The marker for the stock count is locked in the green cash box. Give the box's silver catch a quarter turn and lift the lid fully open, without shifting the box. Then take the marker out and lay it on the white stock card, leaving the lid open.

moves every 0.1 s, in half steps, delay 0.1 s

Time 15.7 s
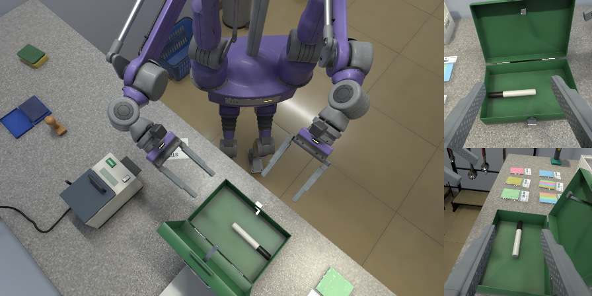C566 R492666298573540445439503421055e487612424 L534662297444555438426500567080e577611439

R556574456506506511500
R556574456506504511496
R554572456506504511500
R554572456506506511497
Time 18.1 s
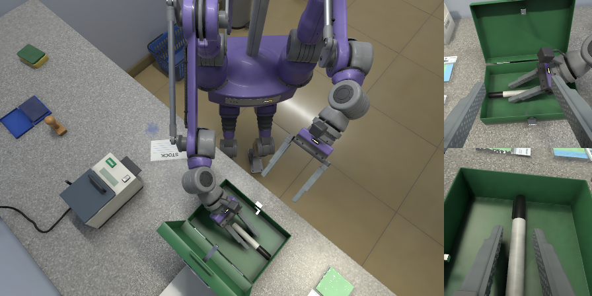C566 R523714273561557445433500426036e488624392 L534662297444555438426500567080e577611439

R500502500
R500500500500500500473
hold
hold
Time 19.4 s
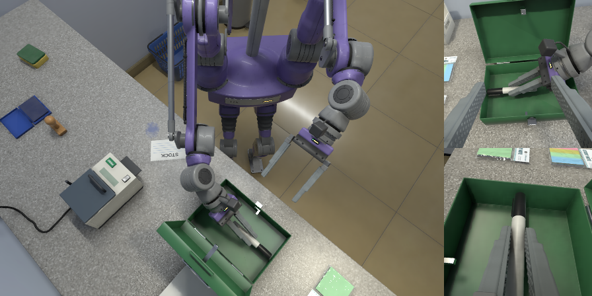C566 R522706273561557445433500426016e487621397 L534662297444555438426500567080e577611439

R495438503
R497450504
R500466502
R500482500
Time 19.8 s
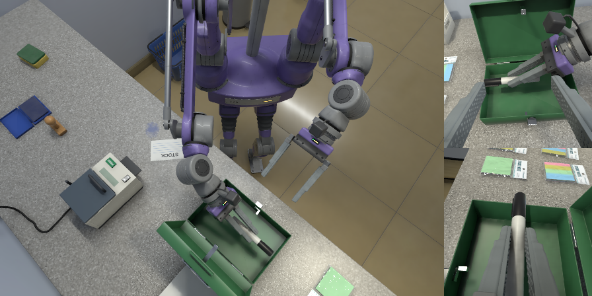C566 R522696274561557445433500426016e487619402 L534662297444555438426500567080e577611439

hold
hold
hold
R488502514
R473502532
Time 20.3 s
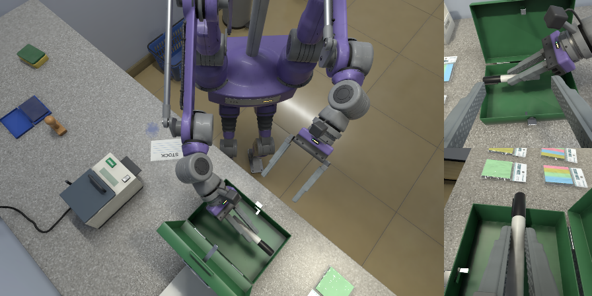C566 R522695274561557445433500426016e487618403 L534662297444555438426500567080e577611439

R455500551
R443500566
R436502573
R433502576
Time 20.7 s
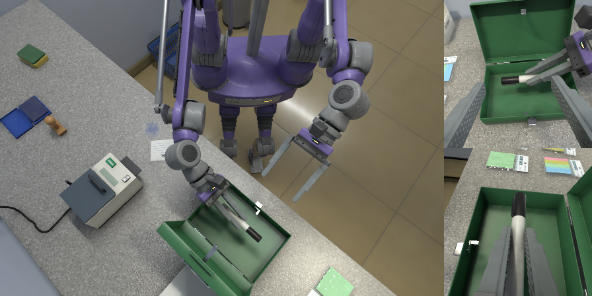C566 R511695286561557444433500426016e486614414 L534662297444555438426500567080e577611439

R431502578502500500500
R431502578
R433502576
R433502576
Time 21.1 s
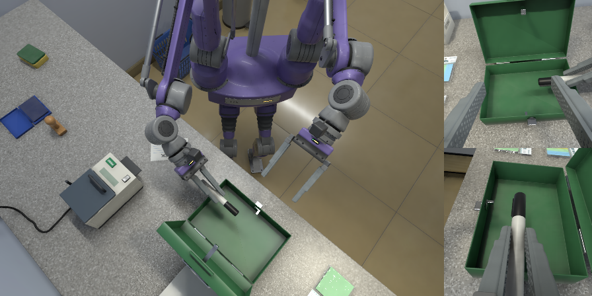C566 R498695302561557445433500426016e487612423 L534662297444555438426500567080e577611439

R433504578
R431504578
R431508576
R431514576
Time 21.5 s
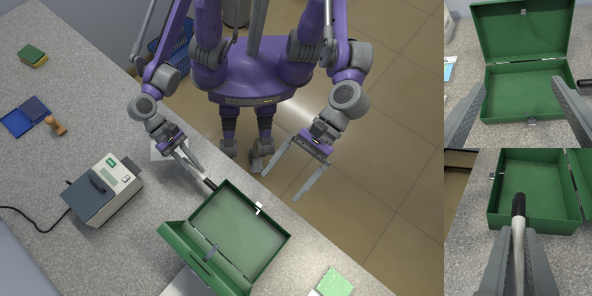C566 R483696319561557444432500426016e491611431 L534662297444555438426500567080e577611439

R433522574
R436528573
R438534569
R443534564
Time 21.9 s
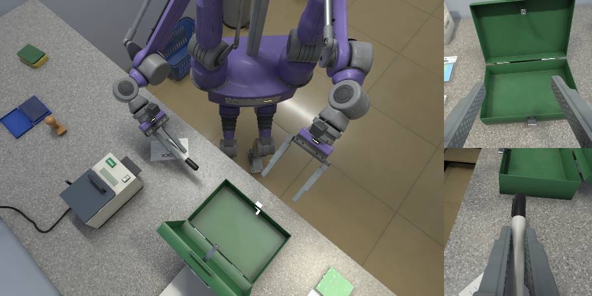C566 R468700336561557444432500426016e492611430 L534662297444555438426500567080e577611439

R456528548
R469520531
R483510516
hold
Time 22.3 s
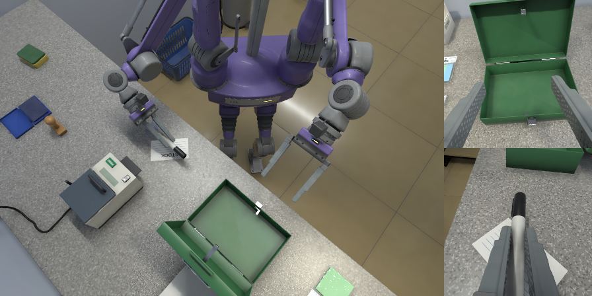C566 R459706347561557444433500426016e488612426 L534662297444555438426500567080e577611439

hold
hold
R499516496
R499530492
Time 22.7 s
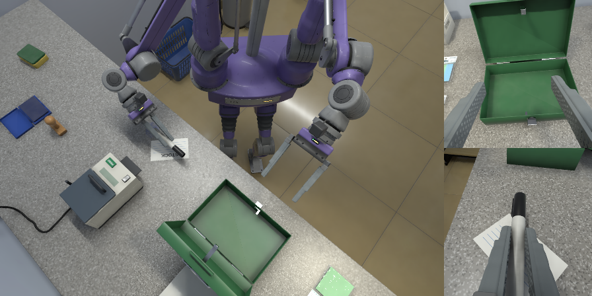C566 R458708347561557445433500426016e486612425 L534662297444555438426500567080e577611439

R499534492
R499534494
R499528496
R500520500
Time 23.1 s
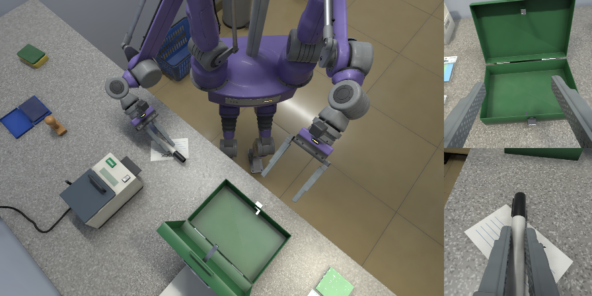C566 R458715346561557445433500426016e480613420 L534662297444555438426500567080e577611439

hold
R500502500
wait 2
R500502500500500500522
hold
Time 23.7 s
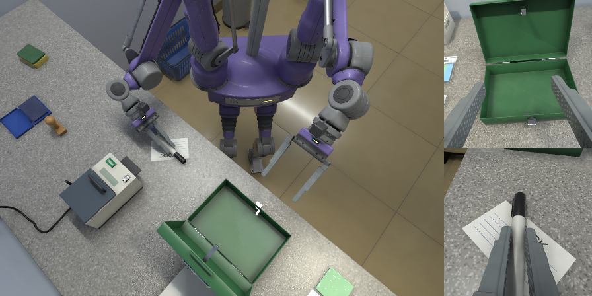C566 R458716346561557445433500426016e479614419 L534662297444555438426500567080e577611439

hold
hold
hold
hold
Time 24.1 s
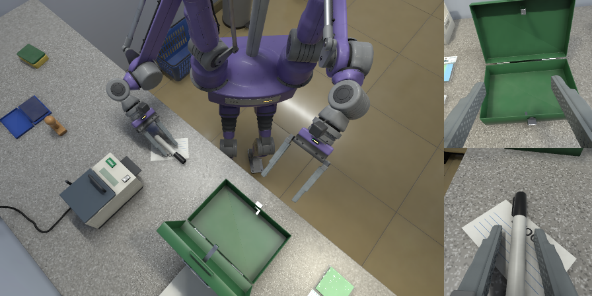C566 R458716346561557445433500426038e479614419 L534662297444555438426500567080e577611439

R500492500
R498478502
R495460503
R493444507
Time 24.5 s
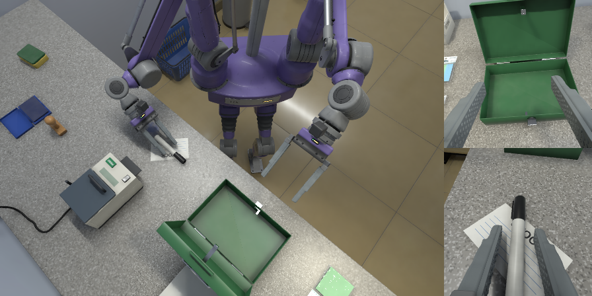C566 R457713346561557445433500426038e481613420 L534662297444555438426500567080e577611439

R490432511
R488426512500500500500
R488434510
R491452507
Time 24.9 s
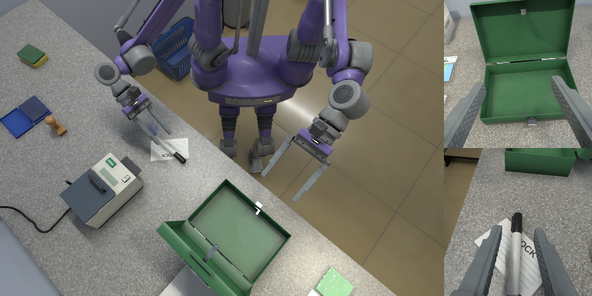C566 R455697348561557445433500426038e491612428 L534662297444555438426500567080e577611439

R493472503
R498488502
hold
hold
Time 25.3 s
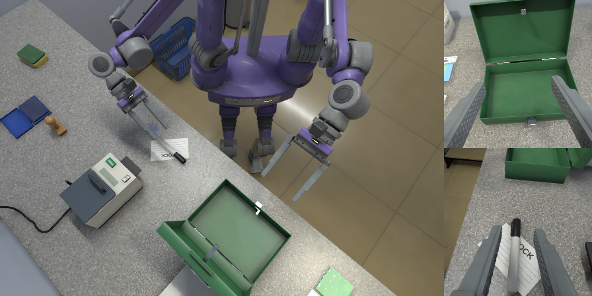C566 R454692349561557445433500426038e495612431 L534662297444555438426500567080e577611439

hold
hold
hold
hold
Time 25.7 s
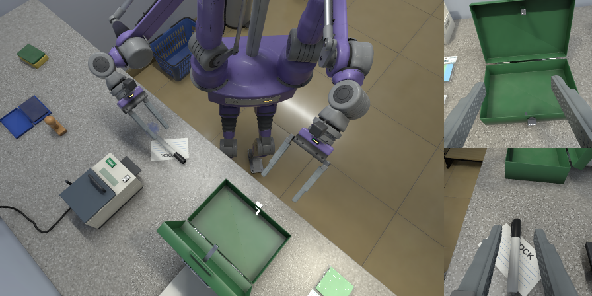C566 R454692349561557445433500426038e495612431 L534662297444555438426500567080e577611439

hold
hold
hold
hold
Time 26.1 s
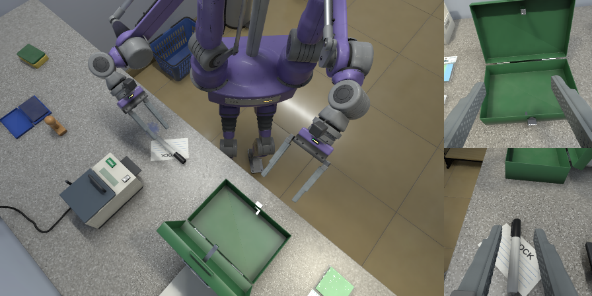C566 R454692349561557445433500426038e495612431 L534662297444555438426500567080e577611439

done
